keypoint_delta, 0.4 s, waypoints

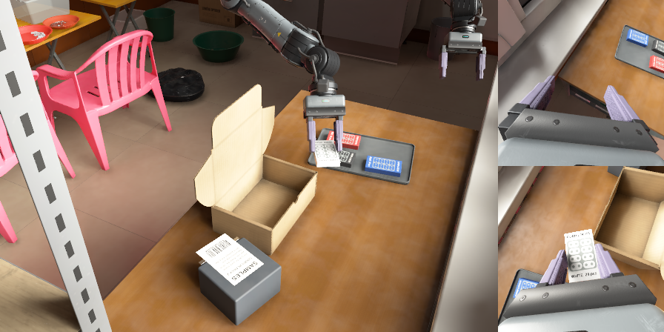R 181 640 933, 3 77 -64, -100 0 -4, 53. L 623 614 1268, -9 74 -66, -99 0 13, 94. Base. Camera 761, 0 60 80, 100 1 0

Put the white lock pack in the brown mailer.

R452487435414500485451499539 L500500500 B500500500
